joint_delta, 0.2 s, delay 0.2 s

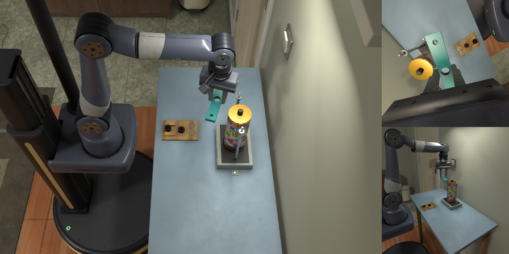R joints -1 17 76 0 87 -72, 471 11 289, 1 0 -100, -96 28 0, 31. Torso joints 428. Base. Camera 390 -737 1284, 0 54 -84, 100 1 1

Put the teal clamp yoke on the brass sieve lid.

R527604337496561323490 B500500500
